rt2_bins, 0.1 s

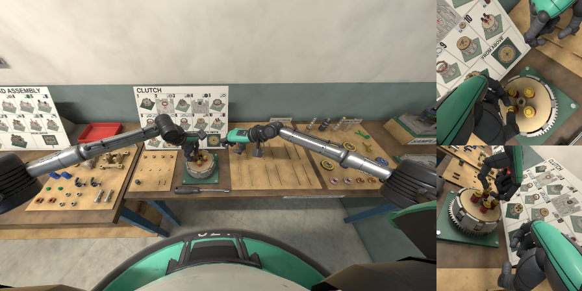R 468 -78 73, 8 16 -98, 46 87 18, 14, tips 17 26 106, 17 68 108, 6 43 74, -10 40 66, -21 39 60. L 429 82 82, -30 -3 -95, -92 29 28, 3, tips 18 -33 107, 19 -58 108, 7 -45 65, -10 -42 58, -21 -41 52. Base. Head -3 51. Camera 80 -4 595, 62 -3 -78, -5 -100 0

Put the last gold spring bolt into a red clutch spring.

0 128 128 128 128 128 128 217 128 128 128 128 128 128 128 128 128 128 128 128 128 128 128 128 128 128 128 128 128 255 128 128 128 128 128 128 128 128 128 128 128 128 128 128 128 128 128 128 128 128
